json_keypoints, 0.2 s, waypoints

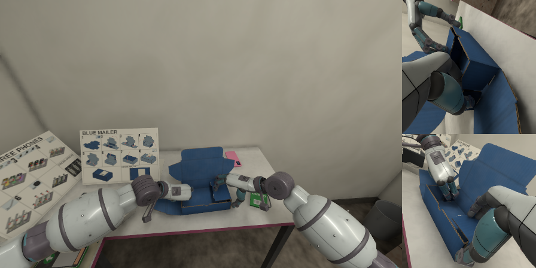R 638 -119 73, 12 32 -94, 63 70 32, 86, tips 22 6 153, 30 109 154, 6 116 154. L 679 84 36, 61 3 -79, -6 100 -1, 0, tips 20 -49 152, 28 -67 154, 6 -65 154. Base. Head -1 31. Camera 188 -1 675, 86 -1 -52, -1 -100 0
{"right": {"points": [623.7, -157.5, 185.8, 604.6, -156.1, 56.1, 671.6, -81.8, 90.1], "thumb": [21.9, 6.1, 153.3], "index": [29.7, 108.7, 154.3], "middle": [5.9, 115.6, 154.4]}, "left": {"points": [605.3, 80.7, 130.9, 678.4, 93.8, 36.1, 679.6, 73.9, 36.4], "thumb": [20.2, -49.3, 152.3], "index": [28.0, -67.3, 154.2], "middle": [5.7, -65.4, 153.5]}, "base": [0.0, 0.0, 0.000], "head": [-0.012, 0.544]}

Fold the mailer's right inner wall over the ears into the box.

{"right": {"points": [643.1, -170.6, 178.7, 634.8, -153.0, 54.4, 668.1, -91.9, 83.8], "thumb": [22.6, 32.0, 151.3], "index": [29.7, 90.0, 153.3], "middle": [5.8, 105.1, 153.9]}, "left": {"points": [607.5, 81.3, 120.6, 678.7, 94.9, 24.4, 679.8, 74.8, 24.5], "thumb": [24.3, -72.4, 143.3], "index": [28.7, -51.0, 147.4], "middle": [6.3, -58.9, 150.4]}, "base": [0.0, 0.1, 0.001]}
